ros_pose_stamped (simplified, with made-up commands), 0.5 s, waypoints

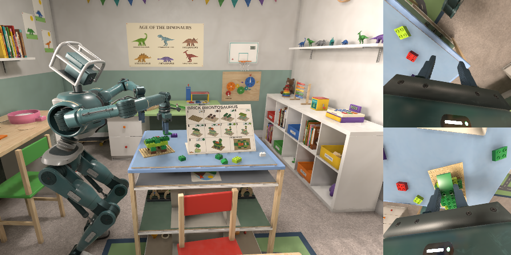R 512 -7 132, 0 0 -100, 39 -92 0, 30. L 328 251 131, -1 0 -100, -47 88 0, 54. Base. Camera 606 -1339 584, 5 95 -31, 100 -5 0
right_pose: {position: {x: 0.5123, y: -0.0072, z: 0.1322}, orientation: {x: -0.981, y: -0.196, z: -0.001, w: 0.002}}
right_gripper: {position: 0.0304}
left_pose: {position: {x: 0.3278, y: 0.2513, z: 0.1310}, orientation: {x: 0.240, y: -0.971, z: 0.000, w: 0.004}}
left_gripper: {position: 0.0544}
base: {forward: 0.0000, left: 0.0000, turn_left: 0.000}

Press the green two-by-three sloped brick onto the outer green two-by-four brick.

right_pose: {position: {x: 0.5115, y: -0.0064, z: 0.1201}, orientation: {x: -0.981, y: -0.196, z: 0.003, w: 0.000}}
right_gripper: {position: 0.0000}
base: {forward: 0.0000, left: -0.0001, turn_left: 0.000}
